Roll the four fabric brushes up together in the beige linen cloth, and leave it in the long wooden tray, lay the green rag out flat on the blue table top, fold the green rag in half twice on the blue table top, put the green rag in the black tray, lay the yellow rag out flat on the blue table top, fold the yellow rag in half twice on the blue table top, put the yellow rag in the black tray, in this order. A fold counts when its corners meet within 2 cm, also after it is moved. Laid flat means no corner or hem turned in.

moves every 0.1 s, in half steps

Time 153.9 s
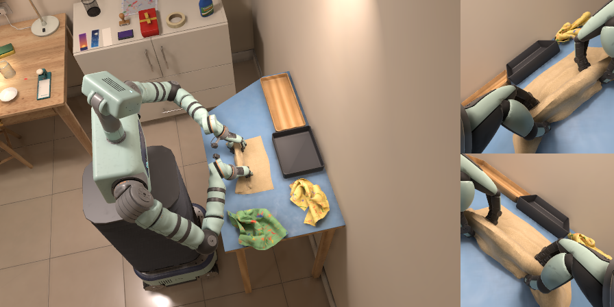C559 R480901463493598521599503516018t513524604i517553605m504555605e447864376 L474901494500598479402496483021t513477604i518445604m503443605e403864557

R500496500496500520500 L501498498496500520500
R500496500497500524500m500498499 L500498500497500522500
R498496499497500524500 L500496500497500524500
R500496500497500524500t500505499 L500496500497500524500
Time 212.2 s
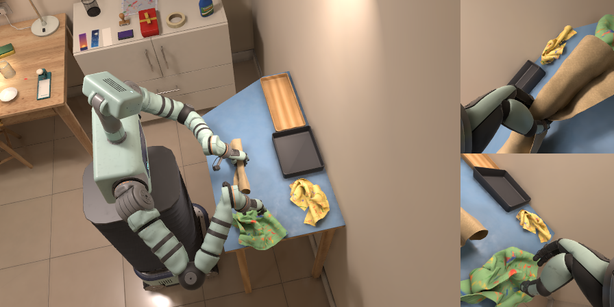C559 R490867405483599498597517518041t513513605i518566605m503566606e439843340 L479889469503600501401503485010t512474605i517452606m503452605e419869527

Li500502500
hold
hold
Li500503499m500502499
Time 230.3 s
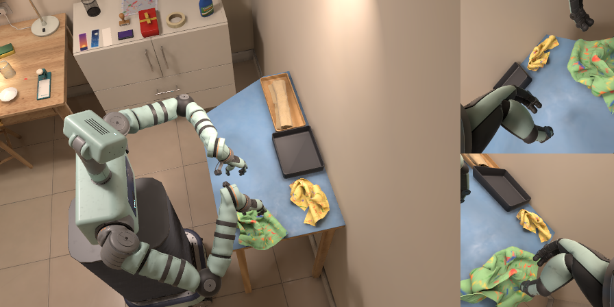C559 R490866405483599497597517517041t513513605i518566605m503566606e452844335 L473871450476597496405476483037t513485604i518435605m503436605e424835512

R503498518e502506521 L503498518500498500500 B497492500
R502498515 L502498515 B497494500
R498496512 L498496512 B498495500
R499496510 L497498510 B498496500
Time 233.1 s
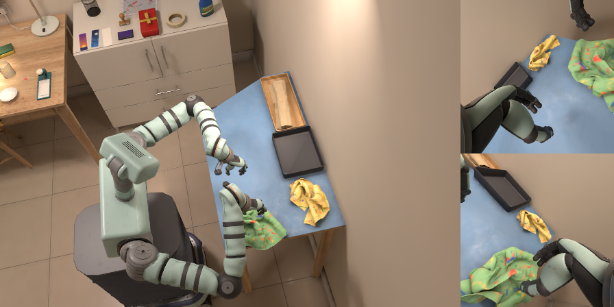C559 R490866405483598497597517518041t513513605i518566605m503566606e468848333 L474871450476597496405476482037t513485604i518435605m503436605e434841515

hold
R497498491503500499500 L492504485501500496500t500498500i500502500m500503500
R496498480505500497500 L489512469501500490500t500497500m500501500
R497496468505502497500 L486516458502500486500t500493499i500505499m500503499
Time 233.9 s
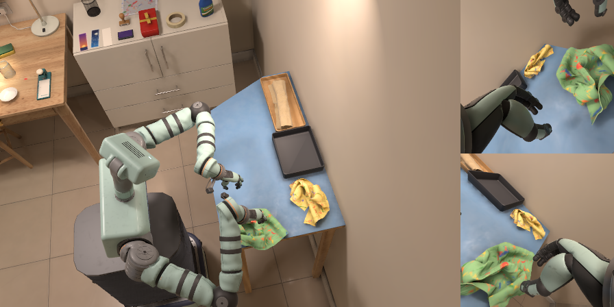C559 R489865395487599505598512518041t513513605i518566605m503566606e464853322 L469878436492600499402492481029t513481604i518439605m503439605e440843506

R498494460508502494500e478528464 L479534452502500480500i500499500m500499500e522520457
R498494460508502496500e475524465 L481534454504500480500
R496494459508500496500e475524467 L480536456504500480500
R495494463508500496500e476524469 L481536461502500482500
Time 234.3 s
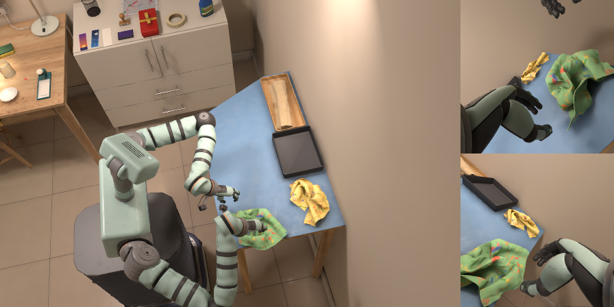C559 R490864385491599512598507518041t513513605i518566605m503566606e458858313 L466886426508600502402508481031t513482604i518438605m503438605e445845495

R497496468508500496500e478522476 L483534467501502484500
R500494475505500497500e481518481 L484528476502502488500
R497496482503500499500e487514490 L488520484503500490500
R496496492 L492510491
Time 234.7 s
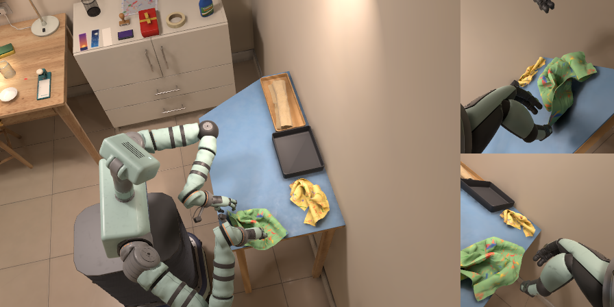C559 R490864379493598516598504519041t513513605i518566605m503566606e453861308 L464893420518598504403519482031t513482604i518438605m503438605e447848487

hold
hold
hold
L497502501
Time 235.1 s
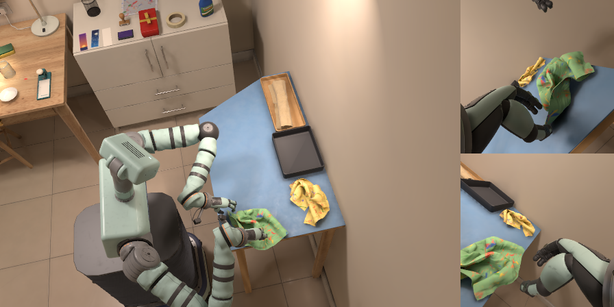C559 R490864379493598516598504519041t513513605i518566605m503566606e453861308 L464894419519598504403519482031t513482604i518438605m503438605e447849486

L497506501
L498512499
L496516499499500502500
L496516499
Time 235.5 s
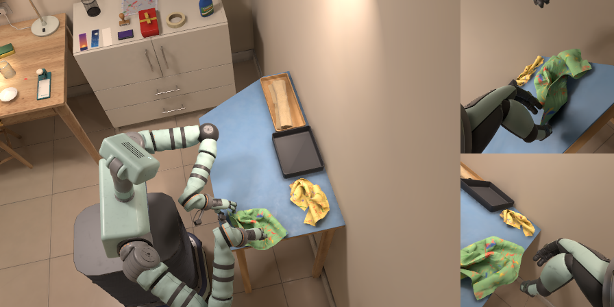C559 R489864379493598516598504518041t513513605i518566605m503566606e453861308 L464896419518598504403519482031t513482604i518438605m503438605e447851486

L498514499
L498510499
L498506499497500501500
L497502501
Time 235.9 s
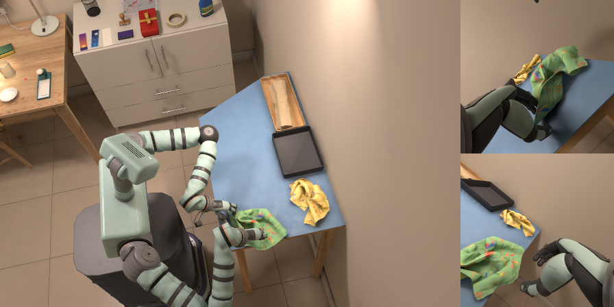C559 R489864379493598516598504518041t513513605i518566605m503566606e453861308 L464900419517598503403517482031t513482604i518438605m503438605e446854486

L497498501500500500500
hold
L497498501
Lt500498501i500502500m500503500
Lt500496501i500505500m500505500
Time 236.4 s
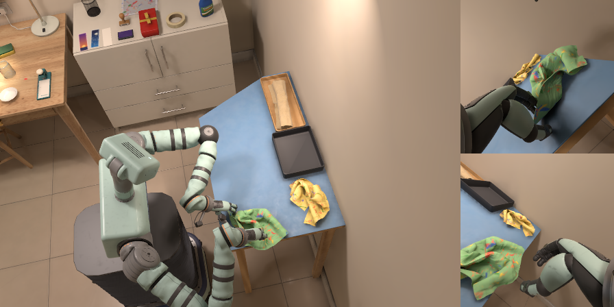C559 R489864379493598516598504518041t513513605i518566605m503566606e453861308 L464900419517599503403517482031t513482604i518438605m503438605e446855486

Lm500505500
L497498501499500502500t500495500i500505500m500506500
Lt500494500i500505500m500506500
Li500505500m500506500
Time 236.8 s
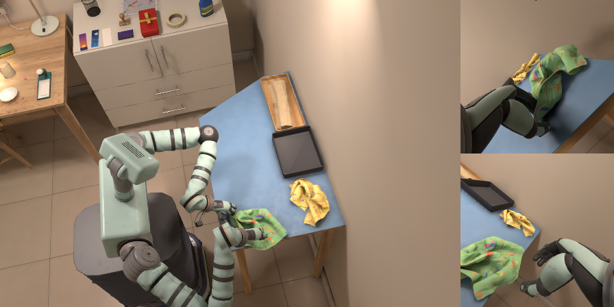C559 R489864379493598516598504518041t513513605i518566605m503566606e453861308 L464900419516599503403516482021t513478605i518444605m503445606e446855486

L497498501499500502500t500495500i500505500m500506500
Lt500494500i500505500m500506500
L497498501t500494500i500505500m500506500
Lt500494500i500505500m500506500
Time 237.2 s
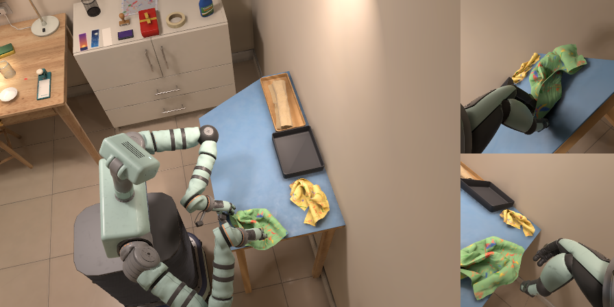C559 R489864379493598516598504518041t513513605i518566605m503566606e453861308 L464901419515599503403515482006t513470605i518451605m503453606e446855487

L497498501499500502500t500494500i500505500m500506500
Lt500494500i500505500m500506500
Lt500494499i500506499m500506499
L497498501t500492499i500507499
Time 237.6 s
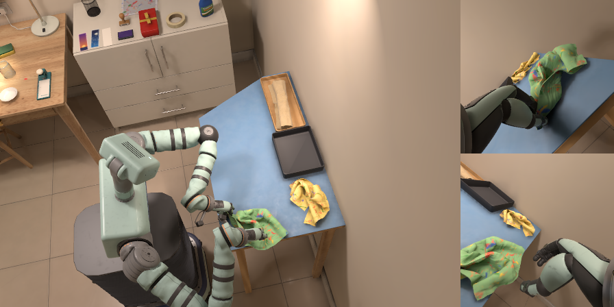C559 R489864379493598516598504518041t513513605i518566605m503566606e453861308 L464901419514599503403514482000t513467606i518454606m503457607e446855487

Lt499495499i500507498
Lt499496499i499505499
Lt499490497i499507498m501505498
Lt500486496i498509497m501506498
Lt500484495i499510496m501506497
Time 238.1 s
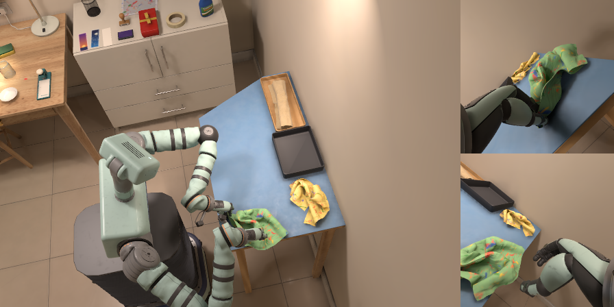C559 R489864379493598516598504518041t513513605i518566605m503566606e453861308 L464901419514599503403514482000t514467606i518456606m503460606e446855487

L497496501t500483495
L499488504
L498478506i498511496
L497468510
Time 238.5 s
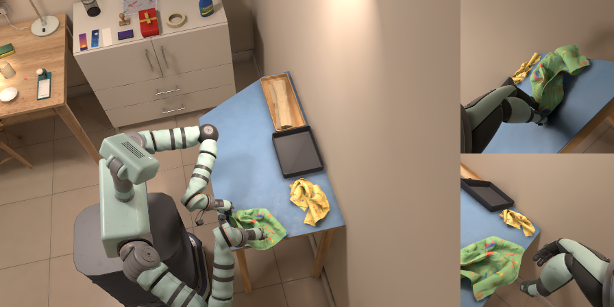C559 R490864379493598516598504518041t513513605i518566605m503566606e453861308 L464899419514599503403514482000t514465606i520454606m503461606e446853487

L498464512
L500460513
L502460515
L503460518e496482520
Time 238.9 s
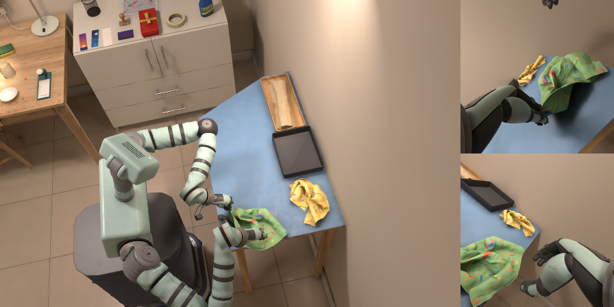C559 R489864379493598516598504518041t513513605i518566605m503566606e453861308 L465891422514599503403515482000t514466606i519455606m503461606e446847490

L500460519e495484522
L502460520
L504462520
L504462522
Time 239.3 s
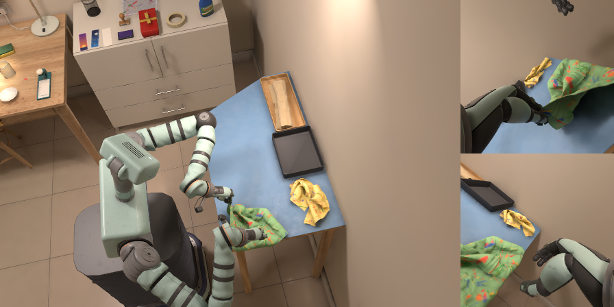C559 R490864379493598516598504518041t513513605i518566605m503566606e453861308 L466883426514599503403514482000t514466606i519455606m503461606e445841495

L504462522
L505466523
L506472521
L503478518
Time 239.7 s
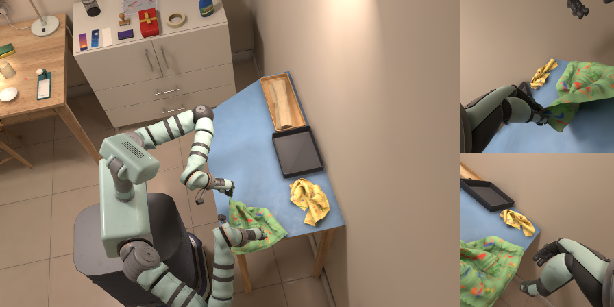C559 R489864379493598516598504518041t513513605i518566605m503566606e453861308 L468876431514599503403514482000t514466606i519455606m503461606e443837500

L502482513
L500488508
hold
hold
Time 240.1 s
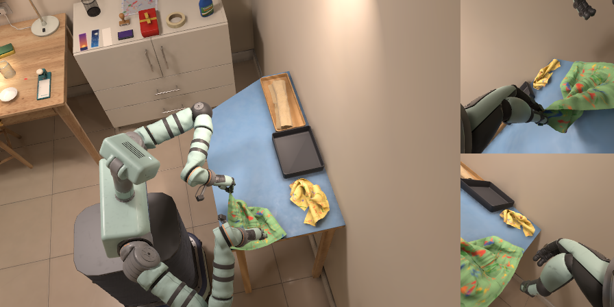C559 R489864379493598516598504518041t513513605i518566605m503566606e453861308 L468874433514599503403514482000t514466606i519455606m503461606e442836502

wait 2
R497498501 L498498499
R497500501e496508505 L498500499e498516499
Re491508508 L497500501499500502500e493516502
R497498501e484508510 Le487510502
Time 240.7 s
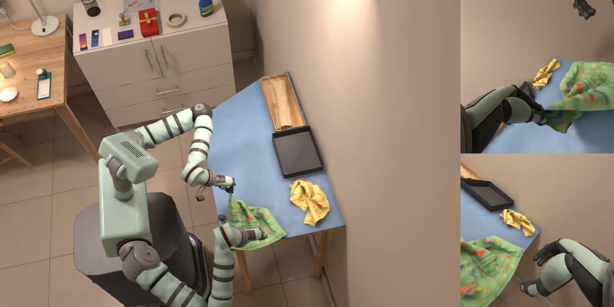C559 R490864379493598516598504519041t513513605i518566605m503566606e452861308 L468874433513599503403514482000t514466606i519455606m503461606e441837502

Re480508510 Le485508502
Re477506512 Le483508501
R497498501e477504512 Le481508500
R497496501e477502512 L497498501e483504501
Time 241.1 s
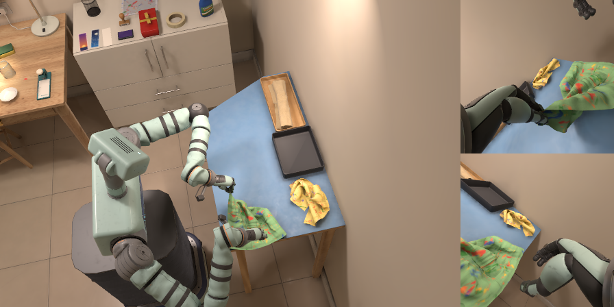C559 R489864379493598516598504519041t513513605i518566605m503566606e448862310 L468874433513599503403513482000t514466606i519455606m503461606e438837502

Re482502509 Le485502500
R497496501e487502507 L497496501e489500501
hold
hold
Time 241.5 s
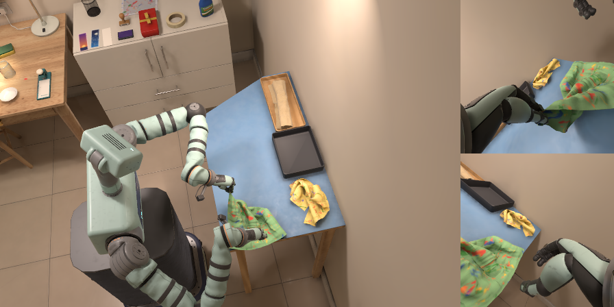C559 R489864379493598516598504519041t513513605i518566605m503566606e445861311 L468874433513599503403513482000t514466606i519455606m503461606e435837502

hold
hold
hold
R491506501499496496500t500498499i500502500m500502499
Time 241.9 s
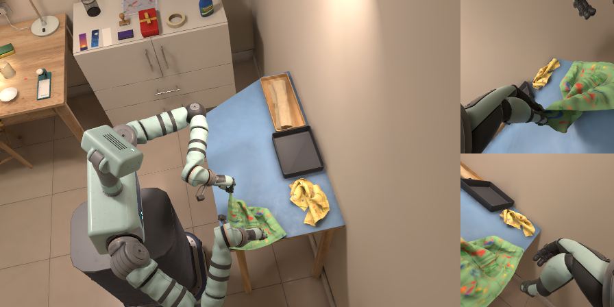C559 R490864379493598516598504519041t513513605i518566605m503566606e445862311 L468874433513599502403513482000t514466606i519455606m503461606e436837502

R484518499499490491500t500492499i500508500m500508499
R477526499498484487500t500489500i500511501m500512500
R475532499498482485500i500509500
R473536500498480485500m500505500
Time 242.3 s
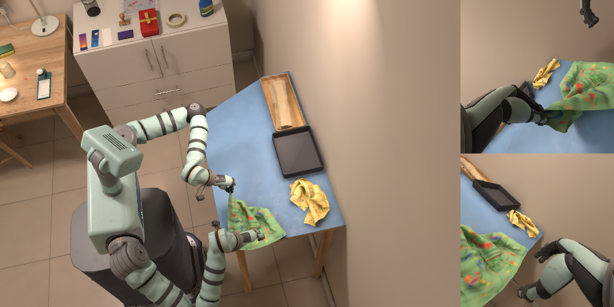C559 R486870379500599515596496529060t513503605i518576606m503576606e438871311 L468874433513599502403513482000t514466606i519455606m503461606e436837502

R469538499499480483500e442560503
R467536498499480483500e434560503
R466538500499478483500
R466538500501478484500
